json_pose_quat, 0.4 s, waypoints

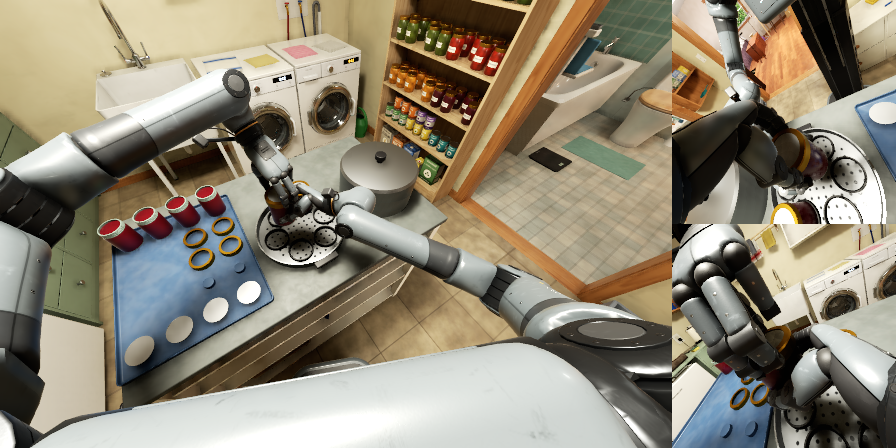R 541 78 167, -16 89 -43, 98 18 0, 59, tips 17 12 124, 27 87 125, 6 89 125, -14 43 56. L 543 77 230, 5 -2 -100, 74 67 3, 64, tips 17 -7 124, 27 -87 125, 6 -88 125, -14 -43 56. Camera 124 -11 647, 58 -9 -81, -15 -99 0
{"right": {"position": [0.541, 0.078, 0.167], "rotation": [0.411, -0.540, -0.649, -0.344], "gripper": 0.059, "thumb": [0.017, 0.012, 0.124], "index": [0.027, 0.087, 0.125], "middle": [0.006, 0.089, 0.125], "ring": [-0.014, 0.043, 0.056]}, "left": {"position": [0.543, 0.077, 0.230], "rotation": [0.029, 0.408, 0.913, 0.001], "gripper": 0.064, "thumb": [0.017, -0.007, 0.124], "index": [0.027, -0.087, 0.125], "middle": [0.006, -0.088, 0.125], "ring": [-0.014, -0.043, 0.056]}}

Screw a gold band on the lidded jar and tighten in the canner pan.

{"right": {"position": [0.541, 0.078, 0.168], "rotation": [0.411, -0.540, -0.649, -0.343], "gripper": 0.044, "thumb": [0.020, 0.042, 0.118], "index": [0.026, 0.074, 0.125], "middle": [0.006, 0.074, 0.122], "ring": [-0.013, 0.043, 0.056]}, "left": {"position": [0.543, 0.077, 0.231], "rotation": [0.026, 0.516, 0.856, 0.001], "gripper": 0.049, "thumb": [0.018, -0.038, 0.119], "index": [0.027, -0.071, 0.124], "middle": [0.005, -0.071, 0.122], "ring": [-0.013, -0.043, 0.056]}}
